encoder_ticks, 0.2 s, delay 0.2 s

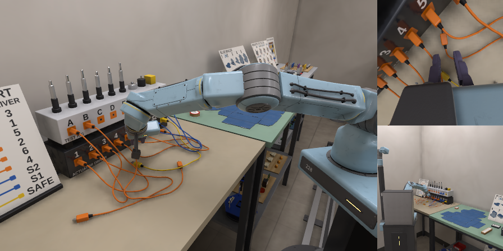R joints -8 73 -52 56 7 56 45, 750 -240 928, 11 -55 -83, -98 -19 -1, 24. Torso joints 567. Base. Camera 733 525 1325, -20 -89 -41, -98 22 1
1957,2882,1460,2687,2130,2688,2554,24,567,0,0,2048

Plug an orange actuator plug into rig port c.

1976,2908,1460,2653,2127,2704,2563,24,567,0,0,2048
